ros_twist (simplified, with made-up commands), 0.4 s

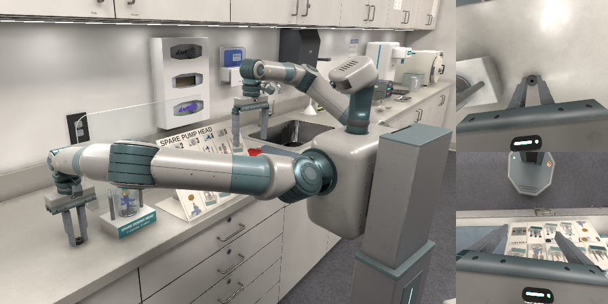R 435 79 234, 0 0 -100, 0 100 0, 128. L 516 710 17, 0 0 -100, -17 99 0, 26. Base. Camera -454 902 615, 73 -59 -34, -63 -78 0

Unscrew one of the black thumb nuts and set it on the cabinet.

right_twist: {linear: {x: 0.000, y: 0.000, z: 0.000}, angular: {x: 0.00, y: 0.00, z: 0.00}}
right_gripper: {position: 0.128}
left_twist: {linear: {x: 0.001, y: 0.001, z: 0.001}, angular: {x: 0.00, y: 0.00, z: 0.00}}
left_gripper: {position: 0.038}
cmd_vel: {linear: {x: 0.000, y: 0.000}, angular: {z: 0.000}}
